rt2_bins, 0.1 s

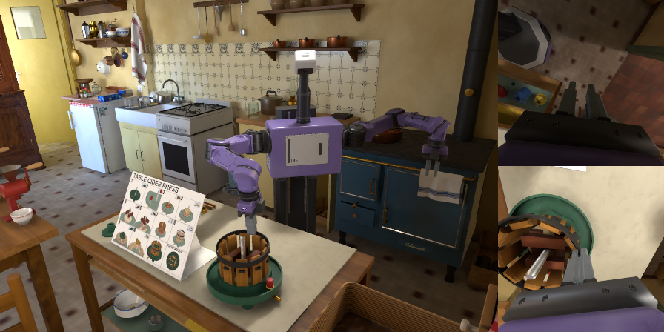R 619 -313 177, -5 3 -100, -89 45 6, 3. L 280 521 180, 0 0 -100, 51 86 0, 22. Base. Camera 1656 -404 794, -93 8 -35, 10 99 -4

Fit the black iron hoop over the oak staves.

0 128 128 128 128 128 128 217 128 128 128 128 128 128 196 128 128 128
